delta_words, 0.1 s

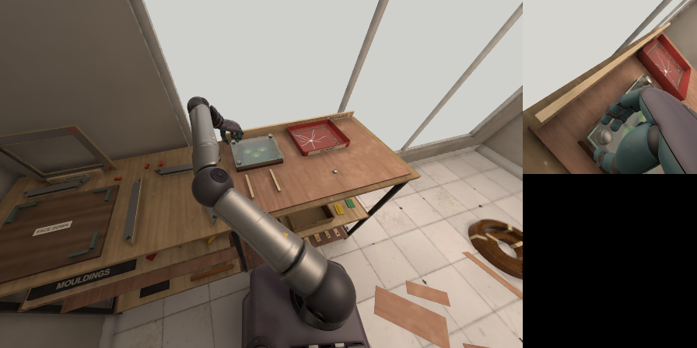R -138 538 652, 0 100 -1, 84 1 55, 31, tips 15 25 124, 25 71 125, 6 71 125, -10 41 59, -22 40 54. Base. Camera 609, 0 77 64, 100 0 0

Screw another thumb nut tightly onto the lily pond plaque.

R right 3 up 2 near 1 ccw 33 open 3t500498500i499500500m500501500r500498504l500499504 B500500500
